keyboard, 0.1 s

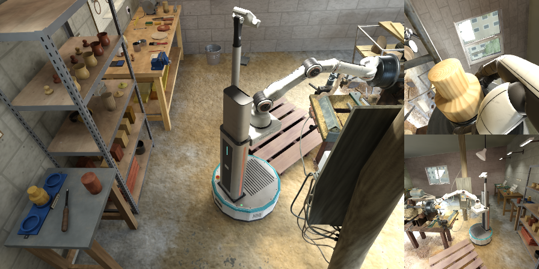R 1188 1069 1611, 66 68 32, 4 -46 89, 85, tips 22 11 177, 33 118 178, 8 118 178, -14 61 79, -31 59 72. Base. Camera 1387, -4 72 69, 100 5 0

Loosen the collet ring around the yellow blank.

> w1 k4 x15
